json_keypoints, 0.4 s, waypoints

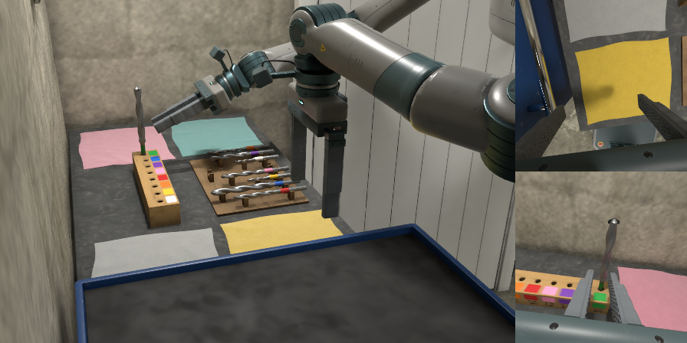R 829 -177 918, 88 23 -42, 25 -97 0, 27. L 531 262 954, 0 0 -100, 25 -97 0, 128. Camera 656 1120 1378, -4 -91 -41, -100 4 -1
{"right": {"points": [724.0, -204.2, 968.7, 823.6, -154.2, 918.3, 835.2, -199.7, 918.1]}, "left": {"points": [530.6, 262.8, 1074.4, 549.1, 190.7, 954.6, 512.3, 334.1, 954.2]}}

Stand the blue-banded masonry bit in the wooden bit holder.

{"right": {"points": [677.3, -159.8, 1027.9, 741.8, -118.8, 932.4, 753.4, -164.3, 932.2]}, "left": {"points": [530.6, 262.8, 1074.5, 549.1, 190.7, 954.7, 512.3, 334.1, 954.2]}}
